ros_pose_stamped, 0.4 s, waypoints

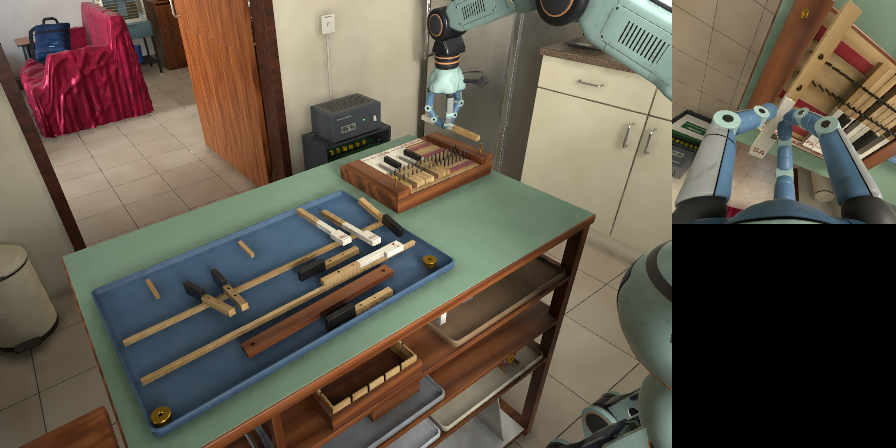R 667 -116 938, 1 -6 -100, 1 100 -6, 6, tips 0 -18 147, 4 5 146, -7 5 144. Base. Camera -157 785 1415, 70 -46 -55, -58 -82 -5
pose: {position: {x: 0.6671, y: -0.1158, z: 0.9383}, orientation: {x: 0.006, y: 0.999, z: -0.031, w: 0.004}}
gripper: {position: 0.0063}
thumb: {thumb_x: 0.0000, thumb_y: -0.0177, thumb_z: 0.1466}
index: {index_x: 0.0041, index_y: 0.0053, index_z: 0.1456}
middle: {middle_x: -0.0073, middle_y: 0.0054, middle_z: 0.1442}
base: {forward: 0.0000, left: 0.0000, turn_left: 0.000}

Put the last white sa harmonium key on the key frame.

pose: {position: {x: 0.6672, y: -0.1143, z: 0.9386}, orientation: {x: 0.006, y: 0.999, z: -0.032, w: 0.004}}
gripper: {position: 0.0001}
thumb: {thumb_x: 0.0000, thumb_y: -0.0017, thumb_z: 0.1386}
index: {index_x: -0.0071, index_y: -0.0077, index_z: 0.1364}
middle: {middle_x: 0.0052, middle_y: -0.0027, middle_z: 0.1355}
base: {forward: 0.0002, left: 0.0012, turn_left: -0.001}
